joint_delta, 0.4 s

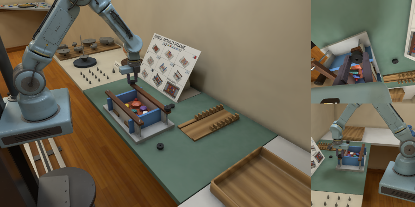R joints -9 34 -1 111 -9 41 79, 530 65 121, 0 0 -100, 99 11 0, 28. Torso joints 510. Base. Camera 265 -961 657, 29 78 -55, 94 -35 0

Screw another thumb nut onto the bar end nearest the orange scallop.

R403508349512650507868472 B500500500
